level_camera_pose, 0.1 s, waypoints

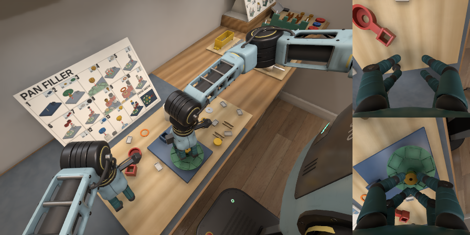R 6 536 269, 1 100 0, 40 -1 -91, 18, tips 19 -17 130, 19 17 131, -19 4 130, -19 -6 130. L -178 522 138, 0 100 0, 61 0 -79, 40, tips 18 28 131, 19 -28 131, -19 -29 131, -19 28 131. Base. Camera 608, -3 79 61, 100 3 0
R502634317501600500540499409018t500500500i500500500m500500500r500500500 L455630284500600500561500421040t500500500i500500500m500500500r500500500 B500500500

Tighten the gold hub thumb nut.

R501634317500600500539500408003t500504499i500493498m500494497r500506497 L455631284500600500561500421040
